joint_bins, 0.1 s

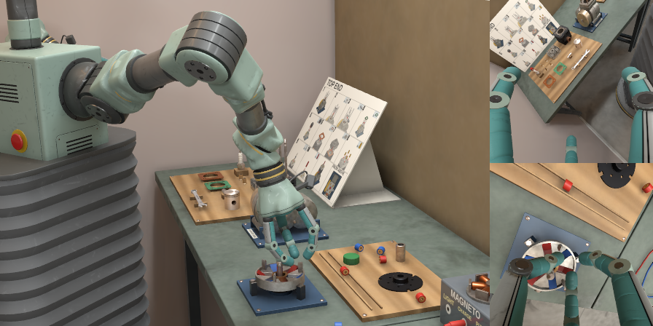R joints 41 119 -86 136 -143 60 -24, 154 -564 88, 8 -28 -96, -69 -71 15, 25, tips 0 -20 147, 17 10 147, -18 11 146. L joints 41 54 -4 131 -113 110 -131, 397 212 307, 30 -69 -66, -92 -40 0, 142, tips 0 82 147, 71 -41 147, -71 -41 147. Torso joints 371. Base. Camera -1007 -1310 669, 77 57 -28, 59 -81 -4

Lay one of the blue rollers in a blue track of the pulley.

128 127 132 120 139 137 135 44 128 128 128 128 128 128 128 128 128 128 128 128 128 128 128 128 255 128 128 128 128 128 128 128 128 128 128 128 128 128
